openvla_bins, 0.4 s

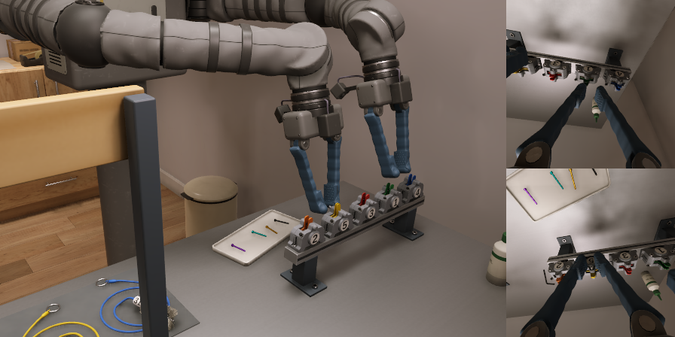R 121 59 794, 16 97 17, 78 -23 59, 15. L 259 -1 846, 19 97 13, 78 -23 58, 18. Camera 477, 3 -92 -39

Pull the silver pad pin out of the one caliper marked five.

129 128 127 128 128 128 18 128 128 128 128 128 128 37
